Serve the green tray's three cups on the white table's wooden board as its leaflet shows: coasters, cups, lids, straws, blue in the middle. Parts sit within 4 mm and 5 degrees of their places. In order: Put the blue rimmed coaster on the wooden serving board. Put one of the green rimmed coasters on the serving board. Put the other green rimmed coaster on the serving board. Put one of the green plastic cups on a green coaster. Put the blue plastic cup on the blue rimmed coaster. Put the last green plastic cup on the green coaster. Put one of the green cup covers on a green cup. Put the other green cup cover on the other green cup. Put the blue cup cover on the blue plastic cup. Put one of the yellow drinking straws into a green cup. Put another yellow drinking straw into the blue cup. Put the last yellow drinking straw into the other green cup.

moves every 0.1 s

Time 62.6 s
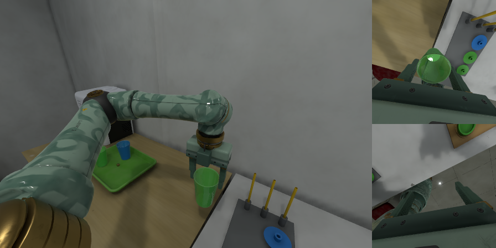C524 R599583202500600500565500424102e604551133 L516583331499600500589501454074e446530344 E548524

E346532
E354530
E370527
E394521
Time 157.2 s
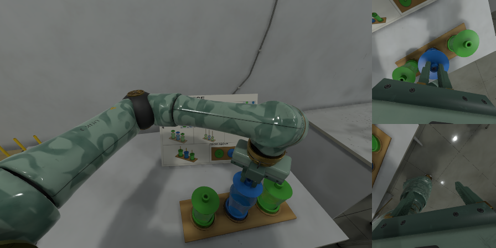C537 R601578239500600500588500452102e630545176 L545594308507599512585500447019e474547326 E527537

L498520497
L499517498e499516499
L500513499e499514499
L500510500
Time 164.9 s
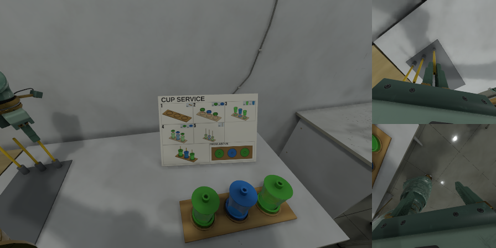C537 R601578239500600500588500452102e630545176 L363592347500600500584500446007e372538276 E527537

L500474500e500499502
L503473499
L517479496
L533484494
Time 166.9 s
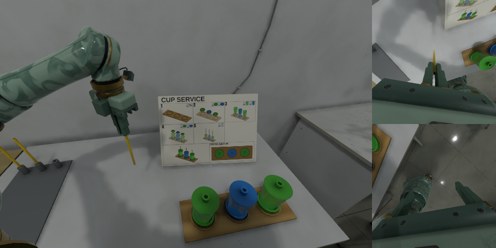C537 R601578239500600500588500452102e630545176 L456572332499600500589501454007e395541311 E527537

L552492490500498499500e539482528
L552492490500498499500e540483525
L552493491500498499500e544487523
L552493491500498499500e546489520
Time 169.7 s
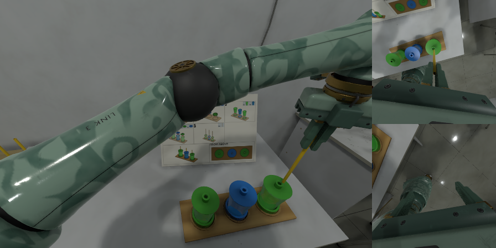C537 R601579239500600500588500452102e630545176 L573563311500600499594500466007e503525304 E527537

L498500502
L497500504
hold
L499501500
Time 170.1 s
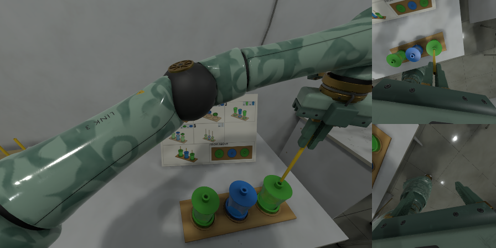C537 R601579239500600500588500452102e630545176 L572563312500600499594500466007e503525305 E527537

L500504499
L500508500
L499509500
L499509500
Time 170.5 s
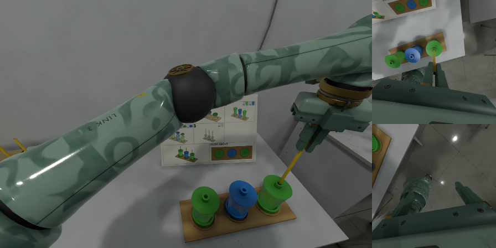C537 R601579239500600500588500452102e630545176 L572566312500600499594500466007e502527306 E527537

L499510500
L500513500
L500520500
L500527499
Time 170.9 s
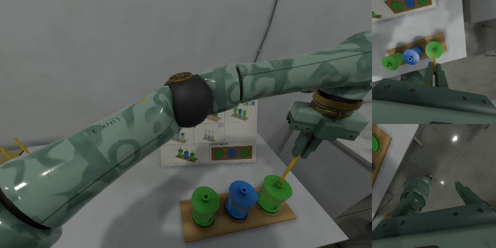C537 R601579239500600500588500452102e630545176 L572573312500600499594500466007e502531307 E527537

L500530500
L500530500
L499529500
L499526500
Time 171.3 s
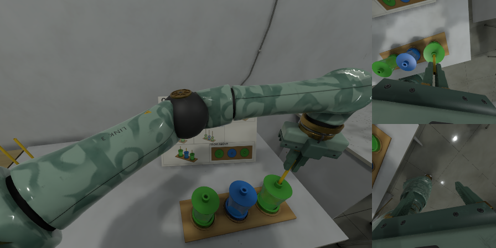C537 R601579239500600500588500452102e630545176 L572587312500600499594500465007e501540309 E527537

L500520500
L500514499
L500510499
L499508500
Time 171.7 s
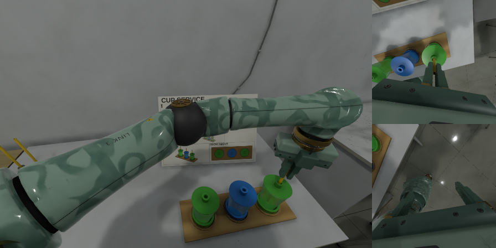C537 R601579239500600500588500452102e630545176 L572594312500600499594500465007e501544309 E527537

L499505500
hold
L500501500
hold
hold
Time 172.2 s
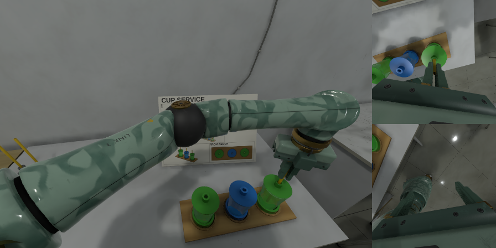C537 R601579239500600500588500452102e630545176 L572595312500600499594500465007e501545309 E527537

L500499499
L499497499
L499497498
hold
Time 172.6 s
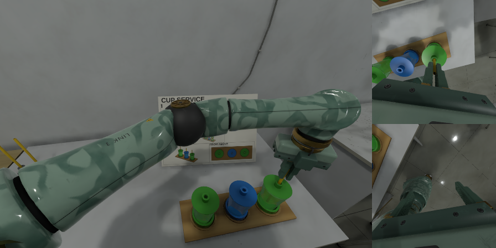C537 R601579239500600500588500452102e630545176 L572595312500600499594500465007e500544310 E527537

L500500499
L500501500500500500517
hold
hold
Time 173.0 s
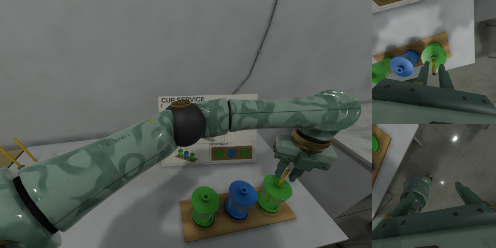C537 R601579239500600500588500452102e630545176 L572595312500600499594500465024e500545309 E527537

hold
L500498499
L500490499
L499479499
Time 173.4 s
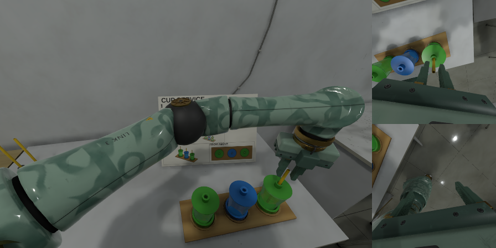C537 R601579239500600500588500452102e630545176 L572592312500600499594500466024e500543309 E527537

L499470499
L496466500e499483501
L480474503
L463486506500500500510
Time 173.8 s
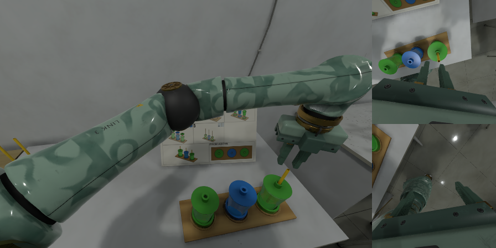C537 R601578239500600500588500452102e630545176 L566579313500600500594500466024e497536312 E527537

L452494508
L447500508
L447503508
L446503508e451504520
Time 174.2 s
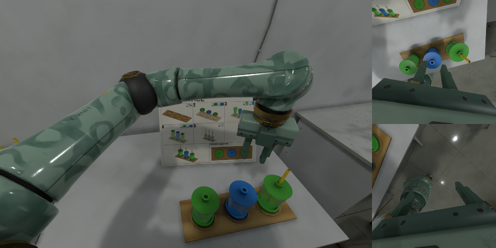C537 R601578239500600500588500452102e630545176 L543579316501600500594499466034e476535325 E527537

L446503508e449505516
L446503509e450502511
L446502508e449502507
L446502507500501501500e448504504
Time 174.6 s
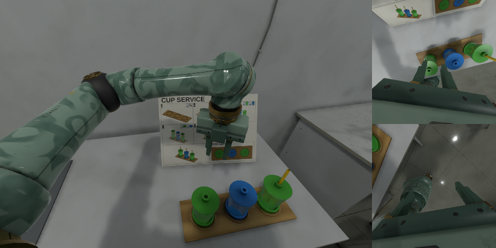C537 R601578239500600500588500452102e630545176 L520580319501600500594499465034e453537330 E527537

L446501508e448502500
L446501509e448500495
L446500508e448502491
L446500507e448504487
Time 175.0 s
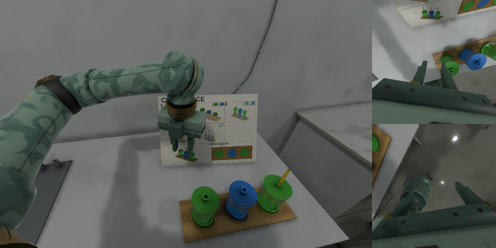C537 R601578239500600500588500452102e630545176 L499580322501600500594499465034e428539328 E527537

L447500508
L447499508
L447499507
L446499508500501501500
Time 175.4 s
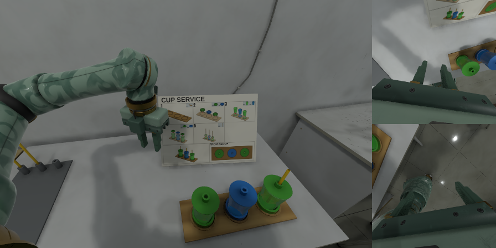C537 R601578239500600500588500452102e630545176 L476580326501600500594500465034e406540319 E527537

L446499508
L446499508
L446499508
L446499508500500500500
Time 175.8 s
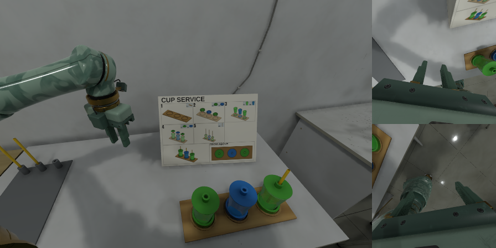C537 R601578239500600500588500452102e630545176 L449579330500600500593500464034e387540303 E527537

L447499508
L447499508
L446500508
L446501507
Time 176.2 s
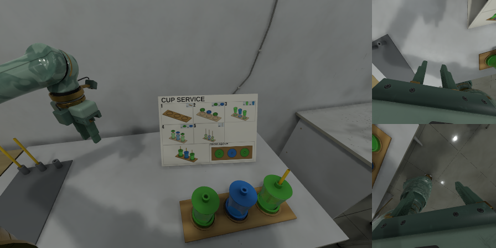C537 R601578239500600500588500452102e630545176 L426579333500600500593500464034e376539286 E527537

L447501507500501500500
L447501508e491504476
L446501508
L447502508
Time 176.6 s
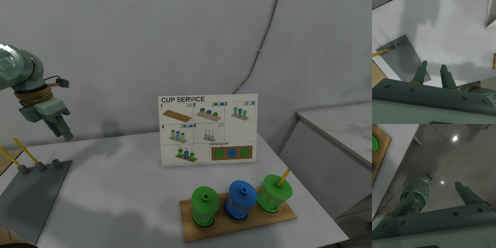C537 R601578239500600500588500452102e630545176 L405579336501600500593499463034e372540274 E527537

L447502508
L447502508501500501500e498505493
L447503508e499507496
L446503508e500505500
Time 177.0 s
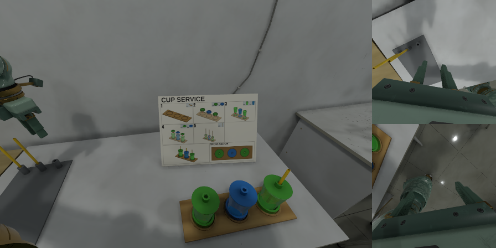C537 R601578239500600500588500452102e630545176 L378580340501600500593499463034e371541270 E527537

L447503508
L448503508
L451503508501501501500
L457502507
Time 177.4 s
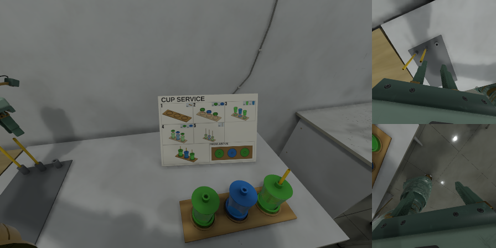C537 R601578239500600500588500452102e630545176 L356581343501600500593499462034e372542274 E527537

L469501505
L481501503
L491503502
L497506501
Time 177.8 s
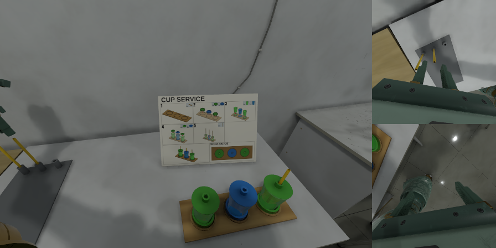C537 R601578239500600500588500452102e630545176 L349582344500600500592500462034e373542278 E527537

hold
L500502500
hold
hold
hold
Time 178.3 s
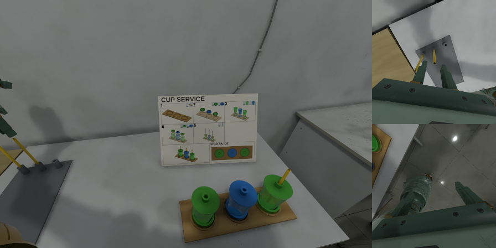C537 R601578239500600500588500452102e630545176 L349584344500600500592500462034e373542277 E527537

L500507498e499505496
L500515497e498507495
L500521498
L500522499
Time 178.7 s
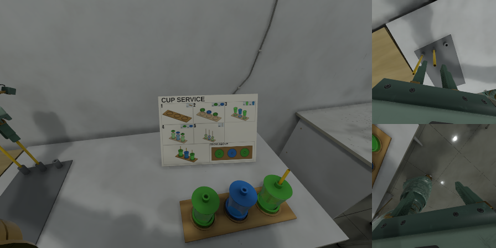C537 R601578239500600500588500452102e630545176 L349590343500600500592500462034e373544276 E527537

L500519500500499500500
L500515500500499500473
L500509499
hold
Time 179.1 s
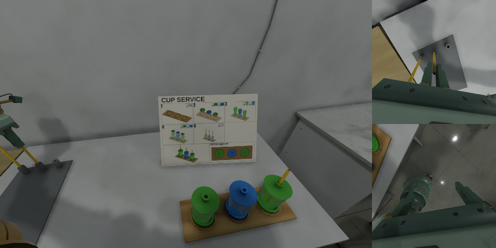C537 R601578239500600500588500452102e630545176 L349597343500600500593500462007e372545275 E527537

hold
hold
L500501500500500500497
L500501500500500500506
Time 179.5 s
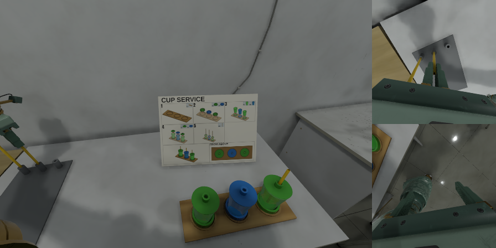C537 R601578239500600500588500452102e630545176 L349597343500600500593500462007e372545275 E527537

hold
hold
L499495500
L499488499
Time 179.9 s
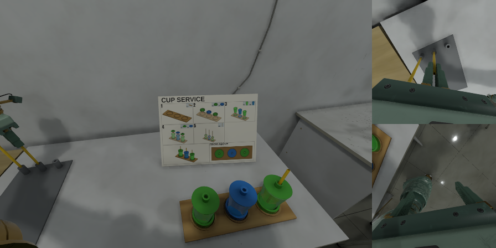C537 R601578239500600500588500452102e630545176 L349596343500600500593500462007e372545275 E527537

L500482499
L500478499
L500475500
L503474500
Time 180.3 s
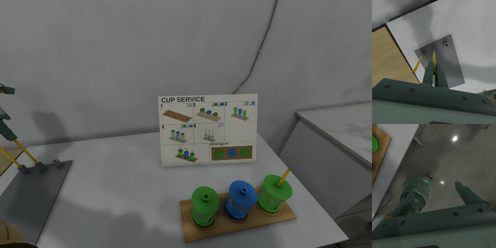C537 R601578239500600500588500452102e630545176 L349587343500600500593500463007e372543276 E527537

L517478497
L533483494e497501489
L544489492
L550494491
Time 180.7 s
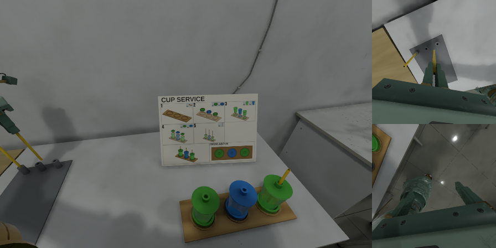C537 R601578239500600500588500452102e630545176 L362579341499600501593502463007e371542272 E527537

L553497491
L553496491499500498500e499497496
L553496491e500498500
L553496491e501497504
